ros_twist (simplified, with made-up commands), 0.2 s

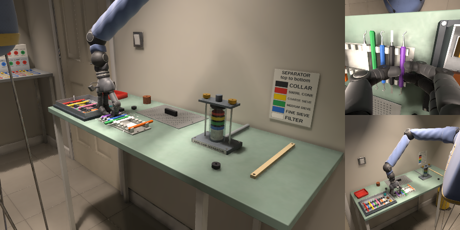R 645 -215 870, -15 -19 -97, 58 78 -24, 5, tips 0 -15 158, 15 12 159, -15 12 159. Base. Camera -481 -652 1267, 94 12 -32, 13 -99 0

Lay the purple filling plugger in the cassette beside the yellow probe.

twist: {linear: {x: 0.001, y: 0.000, z: 0.035}, angular: {x: 0.00, y: 0.00, z: 0.00}}
gripper: {position: 0.000}
thumb: {thumb_x: 0.000, thumb_y: 0.010, thumb_z: 0.000}
index: {index_x: 0.000, index_y: -0.007, index_z: 0.000}
middle: {middle_x: 0.000, middle_y: 0.000, middle_z: 0.000}
cmd_vel: {linear: {x: 0.000, y: 0.000}, angular: {z: 0.00}}
